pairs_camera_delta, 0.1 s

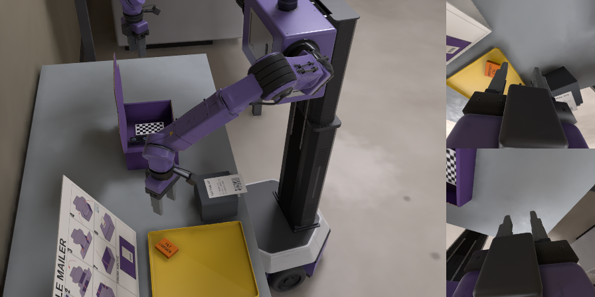R -309 -355 1778, -2 73 68, -72 -49 50, 40. L -163 152 1381, -2 72 69, 51 -59 63, 53. Base. Camera 1147, 2 -73 -68

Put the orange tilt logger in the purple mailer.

R: position x=+0 y=+0 z=+0 | L: position x=+6 y=+56 z=-42 rotation rx=-0.6 ry=+6.0 rz=+6.0 | base forward=+0 left=+0 turn_left=+0.0
